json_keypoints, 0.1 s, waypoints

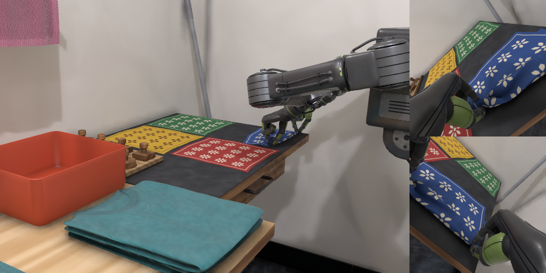R 456 -306 780, 14 2 -99, 97 19 14, 0, tips 14 37 124, 17 51 124, 7 45 63, -10 43 56, -22 42 51. L 463 -96 775, 13 1 -99, -99 4 -13, 0, tips 15 -39 123, 17 -54 124, 6 -45 63, -10 -43 56, -22 -42 51. Base. Camera -176 1244 1201, 55 -79 -27, -82 -57 2
{"right": {"points": [440.1, -307.9, 898.8, 446.7, -307.9, 778.5, 466.1, -304.0, 781.3], "thumb": [13.5, 37.4, 123.6], "index": [17.0, 50.5, 123.5], "middle": [6.9, 44.7, 62.5], "ring": [-10.3, 42.9, 55.8], "little": [-22.2, 41.6, 50.8]}, "left": {"points": [447.7, -96.8, 894.4, 453.6, -95.6, 774.2, 473.4, -96.4, 776.8], "thumb": [14.7, -39.0, 123.4], "index": [16.5, -54.3, 123.8], "middle": [6.3, -44.9, 63.1], "ring": [-10.1, -42.7, 55.7], "little": [-22.1, -42.2, 50.9]}, "base": [0.0, 0.0, 0.000]}

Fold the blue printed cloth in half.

{"right": {"points": [441.1, -307.9, 899.5, 438.8, -309.4, 778.1, 475.0, -302.2, 783.0], "thumb": [15.5, 19.3, 124.6], "index": [15.5, 73.6, 125.6], "middle": [5.9, 43.7, 71.2], "ring": [-10.3, 41.3, 61.5], "little": [-21.6, 40.1, 55.9]}, "left": {"points": [448.5, -96.9, 894.1, 453.9, -95.7, 773.8, 473.7, -96.5, 776.4], "thumb": [16.9, -52.5, 118.2], "index": [18.6, -43.1, 119.5], "middle": [6.3, -45.0, 63.0], "ring": [-10.5, -42.3, 55.9], "little": [-21.7, -42.2, 51.1]}, "base": [-0.1, 0.0, 0.000]}
